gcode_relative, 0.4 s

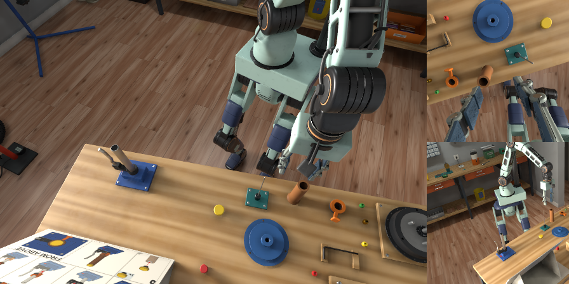R 386 258 1028, 0 0 -100, 34 -94 0, 57. Base. Camera 684 247 1574, -39 -32 -86, -57 82 -5

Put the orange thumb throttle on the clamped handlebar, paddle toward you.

G91 G1 X-39.0 Y85.9 Z-12.0 A-0.2 B-0.1 C15.2 S61.5
